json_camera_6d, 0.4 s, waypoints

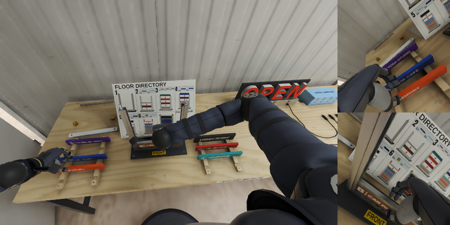R -54 137 696, -1 65 76, -14 -75 64, 28, tips 15 25 124, 24 68 125, 6 68 126, -9 39 65, -21 39 59. L -446 225 614, 0 66 76, 9 75 -65, 22, tips 15 -28 125, 24 -65 125, 6 -66 125, -10 -40 66, -21 -39 59. Base. Head -17 49. Camera 698, 0 -66 -76
{"right": {"position": [-0.054, 0.137, 0.696], "rotation": [-0.990, 0.095, -0.100, -0.137, -0.755, 0.642], "gripper": 0.028, "thumb": [0.015, 0.025, 0.124], "index": [0.024, 0.068, 0.125], "middle": [0.006, 0.068, 0.126], "ring": [-0.009, 0.039, 0.065], "little": [-0.021, 0.039, 0.059]}, "left": {"position": [-0.446, 0.225, 0.614], "rotation": [0.995, -0.073, 0.060, 0.095, 0.752, -0.653], "gripper": 0.022, "thumb": [0.015, -0.028, 0.125], "index": [0.024, -0.065, 0.125], "middle": [0.006, -0.066, 0.125], "ring": [-0.010, -0.040, 0.066], "little": [-0.021, -0.039, 0.059]}, "base": [0.000, 0.000, 0.000], "head": [-0.296, 0.856]}

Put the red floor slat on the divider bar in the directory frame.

{"right": {"position": [-0.054, 0.124, 0.681], "rotation": [-0.990, 0.095, -0.100, -0.137, -0.755, 0.642], "gripper": 0.028, "thumb": [0.015, 0.025, 0.124], "index": [0.024, 0.068, 0.125], "middle": [0.006, 0.069, 0.126], "ring": [-0.010, 0.040, 0.065], "little": [-0.021, 0.039, 0.059]}, "left": {"position": [-0.446, 0.225, 0.614], "rotation": [0.995, -0.073, 0.060, 0.095, 0.752, -0.653], "gripper": 0.022, "thumb": [0.015, -0.028, 0.125], "index": [0.024, -0.066, 0.125], "middle": [0.006, -0.066, 0.126], "ring": [-0.010, -0.040, 0.066], "little": [-0.021, -0.039, 0.059]}, "base": [0.000, 0.000, 0.000], "head": [-0.296, 0.856]}
